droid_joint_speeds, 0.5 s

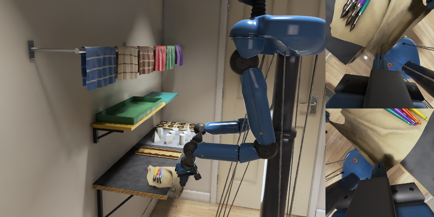R joints -17 -22 108 14 -69 -40, 335 -84 789, 23 31 -92, 81 -59 0, 2. L joints -7 -23 110 17 -72 -52, 330 121 789, 21 -31 -93, -83 -56 0, 1. Torso joints 738. Base. Camera 106 1441 1468, 24 -95 -22, -97 -25 2

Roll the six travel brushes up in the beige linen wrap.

[0.00, 0.01, -0.05, 0.01, 0.04, -0.01, 0.99, 0.00, 0.01, -0.05, 0.00, 0.04, -0.01, 1.00, 0.000, 0.000, 0.000, 0.000]
